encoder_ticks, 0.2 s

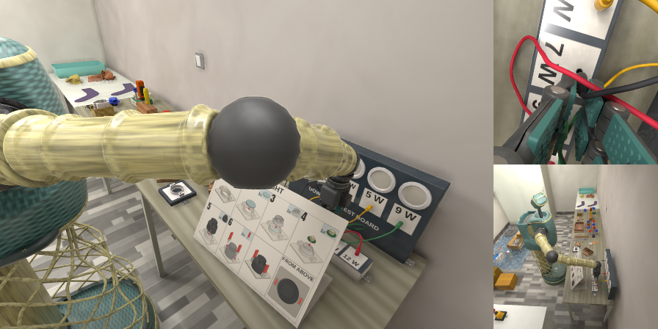R joints 114 54 39 85 -72 -62 -74, 796 -516 90, 0 -1 -100, 100 8 0, 11. Torso joints 680. Base. Camera 203 -853 685, 51 68 -53, 81 -58 4
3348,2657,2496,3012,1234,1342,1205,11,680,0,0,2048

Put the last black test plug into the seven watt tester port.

3353,2647,2479,3024,1206,1349,1230,0,680,0,0,2048
